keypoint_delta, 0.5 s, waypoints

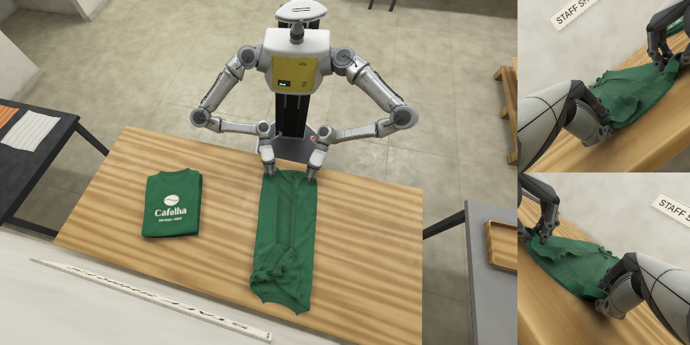R -3 1199 612, 5 90 -44, 10 -44 -89, 9, tips 16 35 133, 25 61 135, 6 60 135, -11 53 132. L 185 1200 585, -18 90 -40, 36 44 82, 6, tips 16 -36 133, 25 -55 135, 6 -61 135, -11 -56 132. Base. Camera 1220, -5 89 46, 100 6 0

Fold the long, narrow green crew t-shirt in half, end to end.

R499506499503495486501502503t500504501i500491499m500491500r500499500 L500506499497496490501500500t500495502i500504499m500509500r500504500 B500500500
